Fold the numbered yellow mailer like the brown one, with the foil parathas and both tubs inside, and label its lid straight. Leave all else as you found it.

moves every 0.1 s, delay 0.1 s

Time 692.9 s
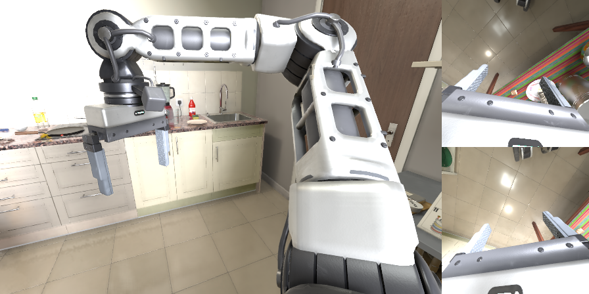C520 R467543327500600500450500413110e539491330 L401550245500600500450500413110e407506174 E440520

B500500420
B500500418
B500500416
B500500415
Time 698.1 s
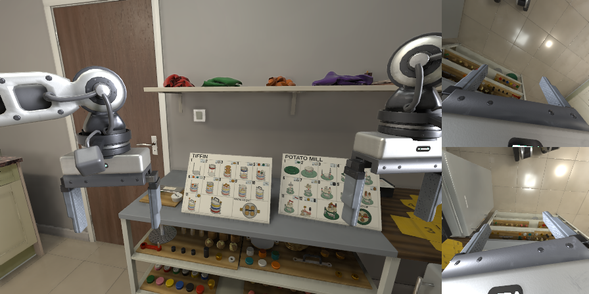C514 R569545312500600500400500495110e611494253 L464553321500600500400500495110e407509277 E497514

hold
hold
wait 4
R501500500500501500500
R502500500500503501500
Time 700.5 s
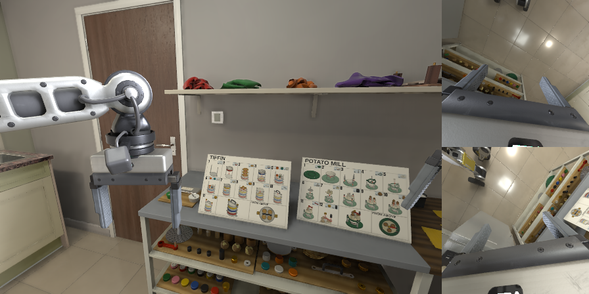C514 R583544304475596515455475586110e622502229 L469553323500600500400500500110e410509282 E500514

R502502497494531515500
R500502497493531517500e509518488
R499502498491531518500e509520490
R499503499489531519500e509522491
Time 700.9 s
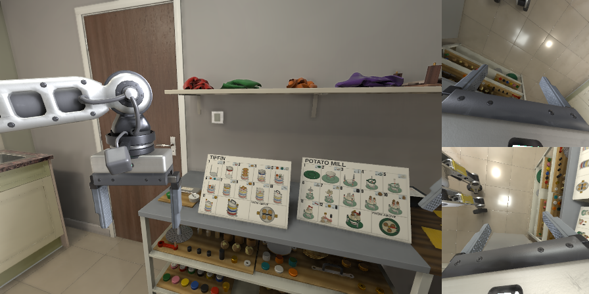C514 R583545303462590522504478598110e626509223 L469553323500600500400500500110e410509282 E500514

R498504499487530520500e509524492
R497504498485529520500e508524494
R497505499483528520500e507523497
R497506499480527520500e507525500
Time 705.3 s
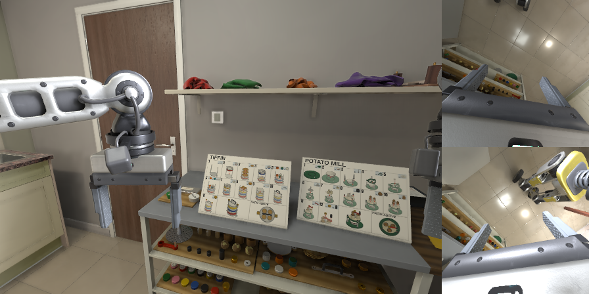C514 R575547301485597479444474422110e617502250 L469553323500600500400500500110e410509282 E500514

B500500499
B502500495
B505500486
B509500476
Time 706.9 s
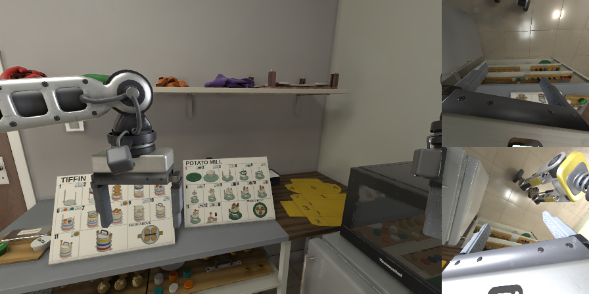C514 R575547301485597479444474421110e617502251 L469553323500600500400500500110e409509278 E500514

B525498432
B523499438
B521499445
B518499453
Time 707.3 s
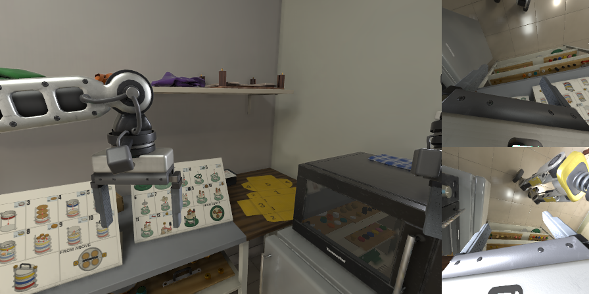C514 R575547301485597479444474421110e617502251 L469553323500600500400500500110e409509279 E500514

B514499462
B510500472
L499500499 B506500483
R498500500 L498500499
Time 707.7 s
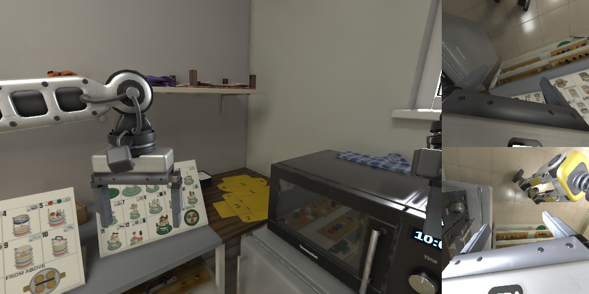C514 R575547301485597479444474421110e617502250 L469553323500600500400500500110e410509282 E500514

B506500501
B517500505
R500500502 B531500508
B543501511
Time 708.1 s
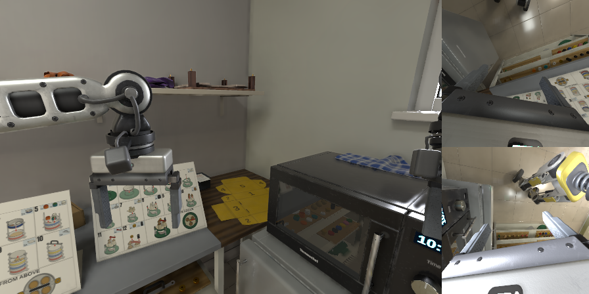C514 R575547301485597479444475421110e618502248 L469553323500600500400500500110e411509282 E500514

B552501514
B558501516
B563501517
B564501517
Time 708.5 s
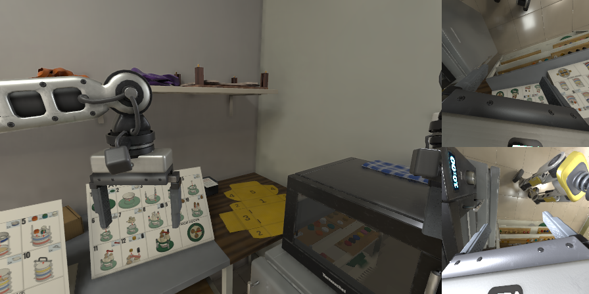C514 R575547301485597479444474421110e618502246 L469553323500600500400500500110e411509280 E500514

B563501516
B559501515
B553501514
B544500512
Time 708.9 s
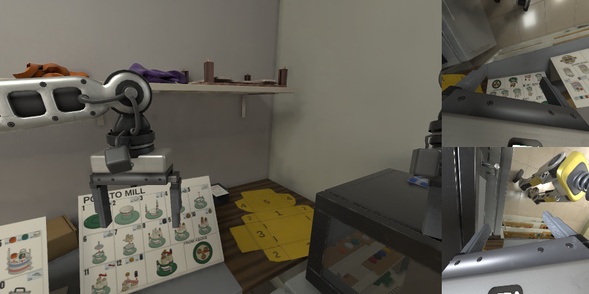C514 R575547301485597479444474421110e618502246 L469553323500600500400500500110e411509280 E500514

B533500509
B521500506
L500499498 B509500503
hold
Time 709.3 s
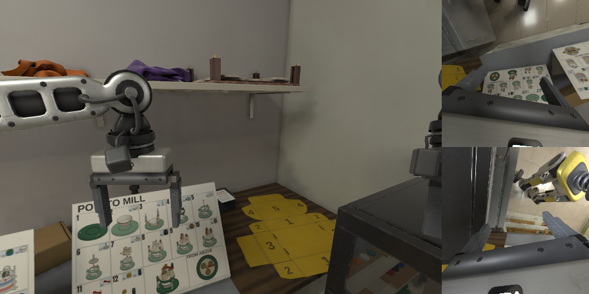C514 R575547301485597479444474421110e617502249 L469553323500600500400500500110e410509282 E500514

hold
hold
hold
hold
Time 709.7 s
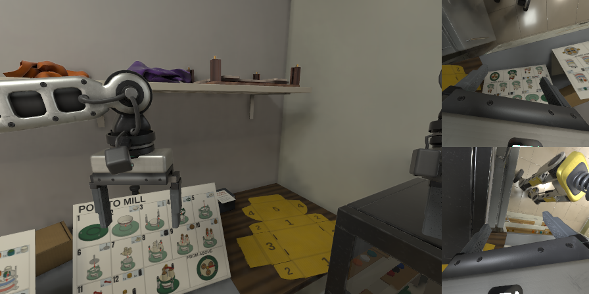C514 R575547301485597479444474421110e617502250 L469553323500600500400500500110e410509282 E500514

R500500500
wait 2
B503500502
B513500509
B529501520
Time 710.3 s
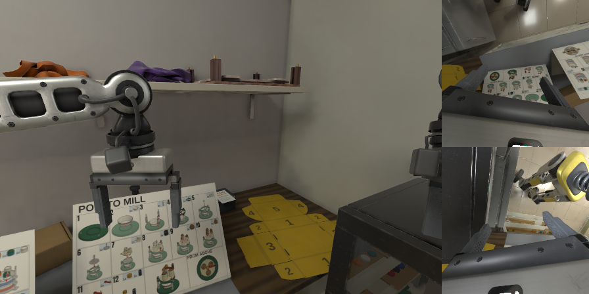C514 R575547301485597479444474421110e617502250 L469553323500600500400500500110e410509283 E500514

B543501530
B553501536
L499501501 B556502539
B555502538
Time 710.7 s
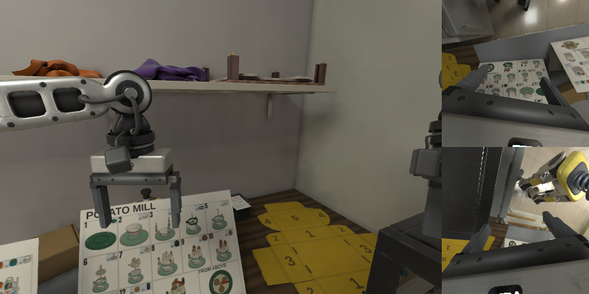C514 R575547301485597479444474421110e617502250 L469553323500600500400500500110e410509282 E500514

B548502533
B536501525
B521501515
L501498497 B506500507
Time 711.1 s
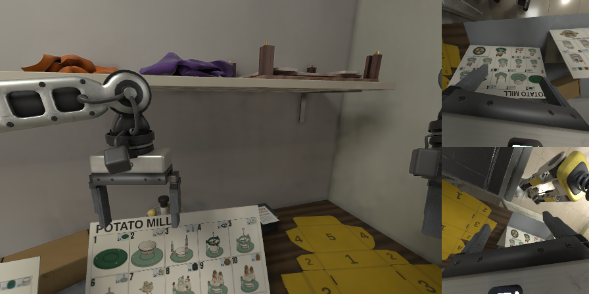C514 R575547301485597478444474422110e617501249 L469553323500600500400500500110e410509281 E500514

B499500509
B498500519
B499500531
B500500543
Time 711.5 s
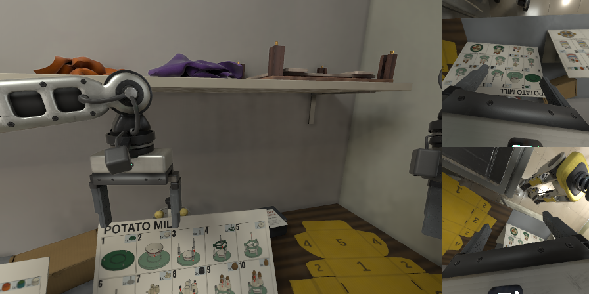C514 R575547301485597479444474421110e617502250 L469553323500600500400500500110e410509283 E500514

R499500500 L499500500 B501500553
L499500499 B501500561
R499500501 B500500567
B500500572
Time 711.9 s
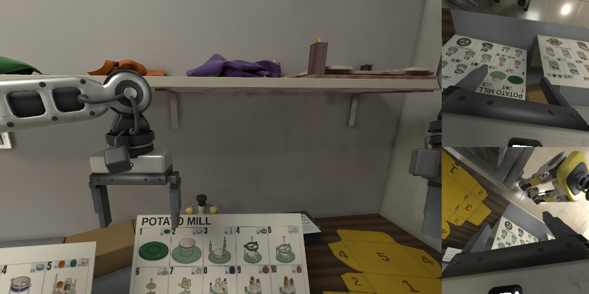C514 R575547301485597479444474421110e617502250 L469553323500600500400500500110e410509282 E500514

B500500576
B500500578
B500500578
L499500500 B500500575
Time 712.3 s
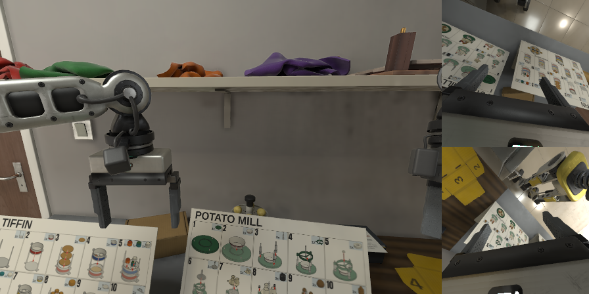C514 R575547301485597479444474421110e617502250 L469553323500600500400500500110e410509282 E500514

B500500571
R500500500 L500500500 B500500565
B500499558
L501500500 B500499549
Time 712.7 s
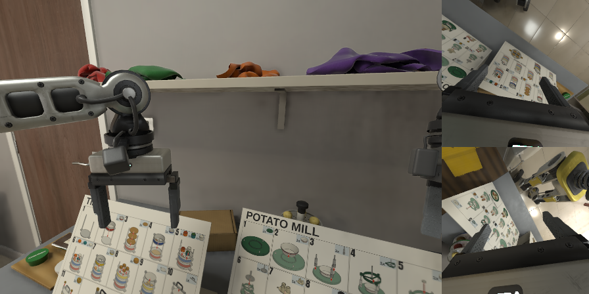C514 R575547301485597479444474421110e617501250 L468553323500600500400500500110e410509282 E500514

B500500539
R501500499 L501500500 B500501528
B500500517
R501500499 L502500500
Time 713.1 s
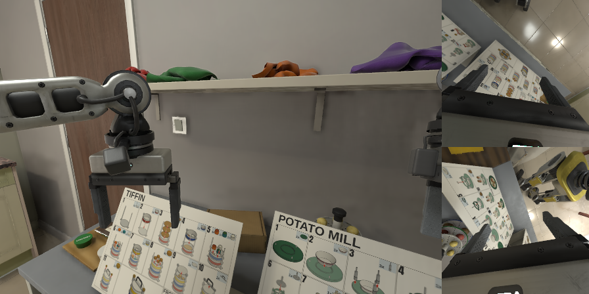C514 R575547301485597479444474421110e617502250 L469553323500600500400500500110e410509282 E500514

hold
hold
hold
E499501
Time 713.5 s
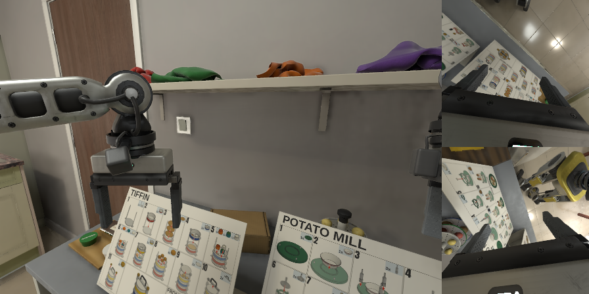C514 R575547301485597479444474421110e617502250 L469553323500600500400500500110e410509283 E500514

E487511
E462534
E432560
E414576
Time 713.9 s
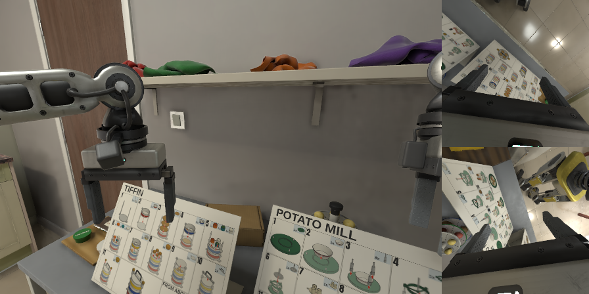C517 R571545305486597478448474419110e616501256 L464552321500600500400500495110e407508278 E497517

E416574
E440552
hold
hold
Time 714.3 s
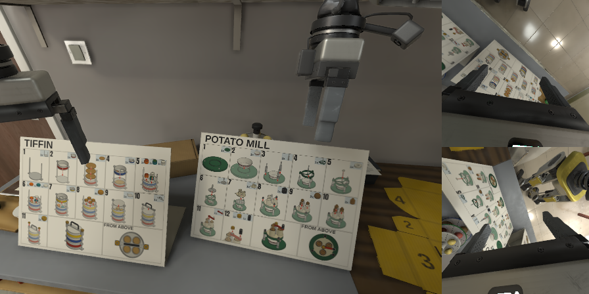C534 R540538324494597475478474406110e599493293 L434545304500600500408500461110e395500244 E478534

hold
hold
hold
hold
R498511502500500500480e501507505
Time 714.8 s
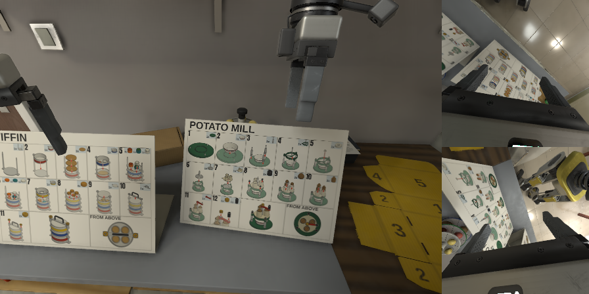C536 R535537326496597475483474405110e596492298 L430544301500600500410500457110e395499239 E475536

R496522505500500500460e501514511
R494530511499500500476e498519516
R493532518498500500479e493517518
R494525528496500501500e486510518
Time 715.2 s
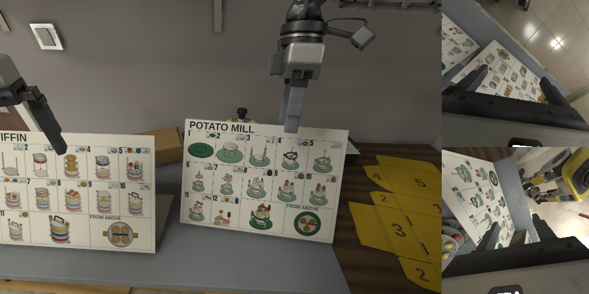C536 R533547329496596474483473405054e596497302 L430544301500600500410500457110e395499239 E475536

R496515535495499501487e478504519
R497508539494499502500e472502520
R498503541493499502500
R499502541493500501500
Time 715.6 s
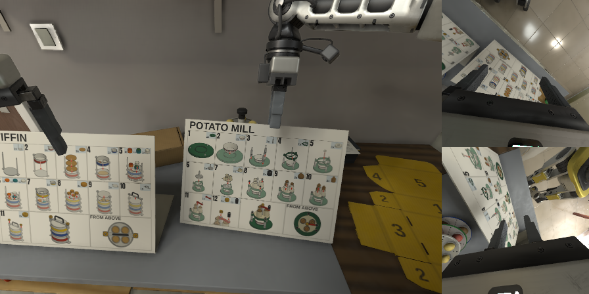C536 R532553345494594465484465408036e587500311 L430544301500600500410500457110e395499239 E475536

R499504540494500501500
R498513533494499501500
R498523523494499501500
R498531505494499501500
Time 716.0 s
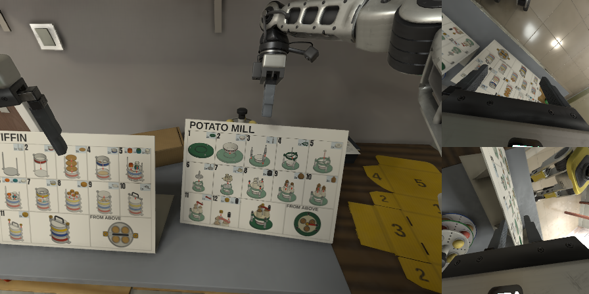C536 R531557360493589455486455412036e570506320 L430544301500600500410500457110e395499239 E475536

R498533490495499501500
R499528485497500501500
R499520488e513509500
R499510494e508506500
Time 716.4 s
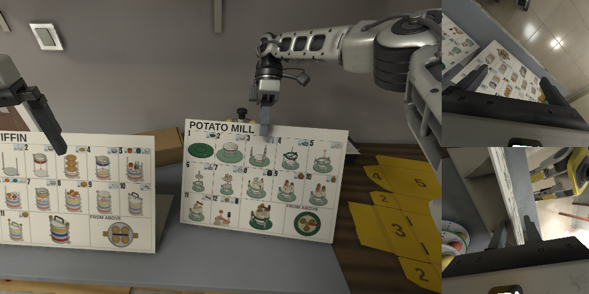C536 R531570357492586450487449415036e569513322 L430544301500600500410500457110e395499239 E475536

Re503503500
R500500500
hold
R500500500500500500482
